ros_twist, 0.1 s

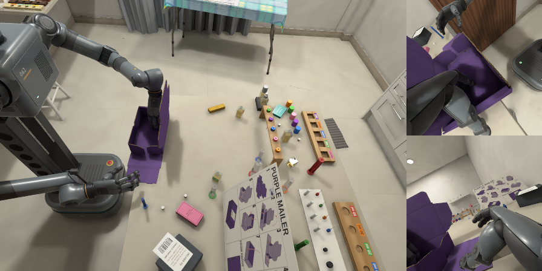R 467 -284 64, 55 78 -30, 83 -46 32, 81, tips 17 -2 123, 28 95 124, 6 95 125, -17 96 121. L 540 52 37, 3 33 -94, 2 94 33, 94, tips 17 9 123, 29 -102 125, 6 -102 125, -18 -102 121. Base. Camera 718 -746 941, 6 60 -80, 100 -2 6

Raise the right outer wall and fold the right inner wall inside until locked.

right_twist: {linear: {x: -0.057, y: -0.062, z: -0.133}, angular: {x: -0.36, y: -0.95, z: -0.40}}
right_gripper: {position: 0.081}
right_thumb: {thumb_x: 0.000, thumb_y: 0.000, thumb_z: 0.000}
right_index: {index_x: 0.000, index_y: 0.000, index_z: 0.000}
right_middle: {middle_x: 0.000, middle_y: 0.000, middle_z: 0.000}
right_ring: {ring_x: 0.000, ring_y: 0.000, ring_z: 0.000}
left_twist: {linear: {x: 0.000, y: 0.000, z: 0.000}, angular: {x: 0.00, y: 0.00, z: 0.00}}
left_gripper: {position: 0.096}
left_thumb: {thumb_x: 0.000, thumb_y: 0.000, thumb_z: 0.000}
left_index: {index_x: 0.000, index_y: 0.000, index_z: 0.000}
left_middle: {middle_x: 0.000, middle_y: 0.000, middle_z: 0.000}
left_ring: {ring_x: 0.000, ring_y: 0.000, ring_z: 0.000}
cmd_vel: {linear: {x: 0.000, y: 0.000}, angular: {z: 0.00}}
